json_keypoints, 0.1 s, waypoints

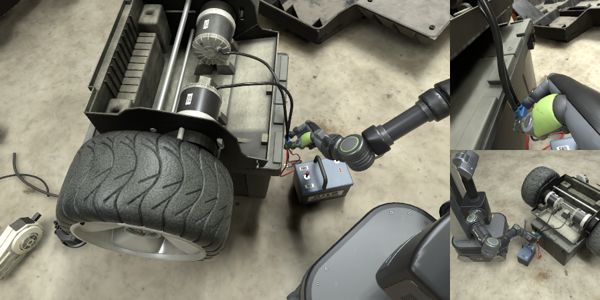R 490 -85 251, 53 62 -58, 60 -76 -26, 8, tips 14 32 114, 21 62 112, 7 51 61, -12 48 55, -26 45 51. Camera 172 295 1119, 42 -23 -88, -63 -77 -10
{"arm": {"points": [426.5, -159.0, 320.1, 481.6, -74.1, 254.2, 498.4, -95.3, 246.9], "thumb": [13.7, 32.3, 113.9], "index": [21.4, 62.3, 112.3], "middle": [6.7, 50.5, 61.4], "ring": [-11.8, 47.9, 54.9], "little": [-25.9, 45.2, 51.2]}}

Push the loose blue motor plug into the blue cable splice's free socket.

{"arm": {"points": [426.1, -158.8, 320.4, 483.9, -77.1, 253.4, 495.9, -92.2, 248.3], "thumb": [20.3, 57.8, 104.2], "index": [21.4, 46.3, 106.9], "middle": [6.8, 50.6, 61.4], "ring": [-11.8, 47.5, 55.0], "little": [-25.7, 45.2, 51.2]}}
